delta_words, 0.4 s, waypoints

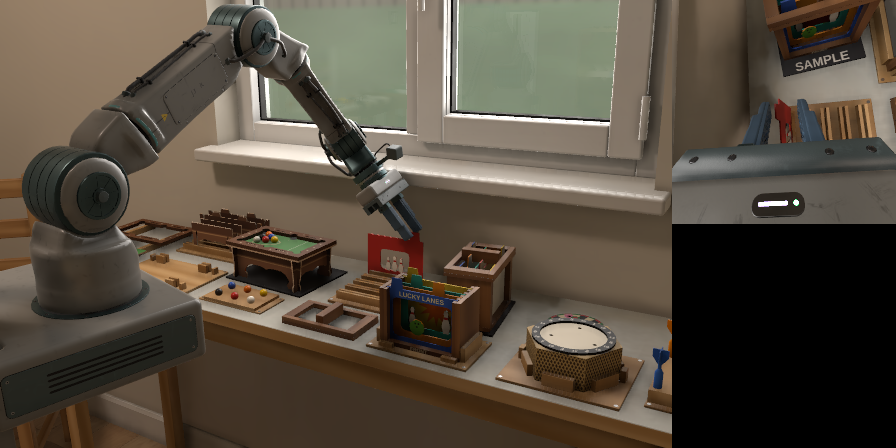R 135 452 1410, 56 79 -24, -54 13 -83, 31. Base. Camera 578, -1 29 96, 100 3 0

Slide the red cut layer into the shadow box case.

R right 3 down 7 tipaway 0 B500500500
